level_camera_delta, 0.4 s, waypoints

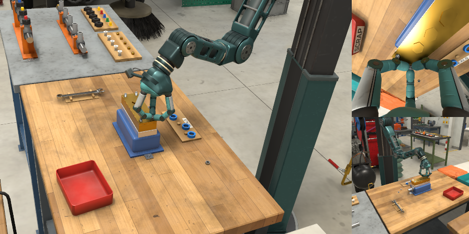R -9 689 1021, -5 99 -10, 83 10 55, 8, tips 0 -12 136, 11 7 137, -11 6 137. Base. Camera 807, 5 55 83, 100 -9 0

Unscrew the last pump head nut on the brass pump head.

R499503501501572499506t500496500i503502500m498501500 B500500500
